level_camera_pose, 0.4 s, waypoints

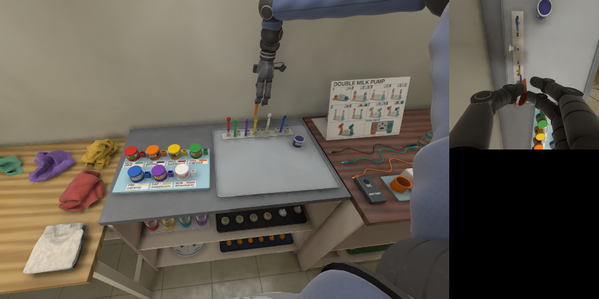R 157 484 776, -5 100 -6, 4 -6 -100, 2, tips 0 -10 174, 15 21 178, -15 10 174. Base. Head -15 46. Camera 719, 0 72 69, 100 0 0
R539621444495600494504494400002t500500500i500500500m500500500 B500500500 E500500

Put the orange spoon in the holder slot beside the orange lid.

R517621437493600497460494409000t500502499m500497499
